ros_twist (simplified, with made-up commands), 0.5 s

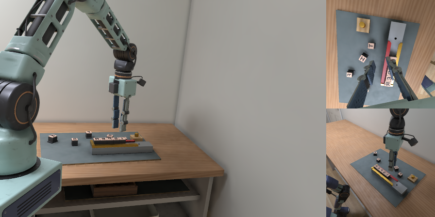R 550 -78 101, 0 -1 -100, -52 -86 1, 34. Camera -541 -471 482, 95 20 -25, 23 -96 12

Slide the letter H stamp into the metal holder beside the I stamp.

twist: {linear: {x: 0.083, y: 0.090, z: -0.049}, angular: {x: -0.01, y: 0.01, z: 1.21}}
gripper: {position: 0.034}
